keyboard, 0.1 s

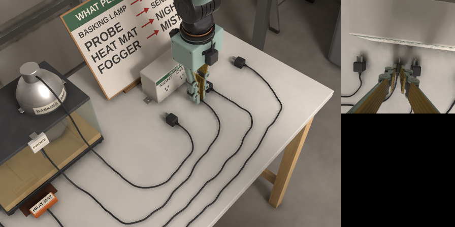R 30 912 778, 0 100 0, 71 0 71, 12. Camera 943, -4 79 61, 100 6 0

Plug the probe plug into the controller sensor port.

> d10 r7 w13 x12
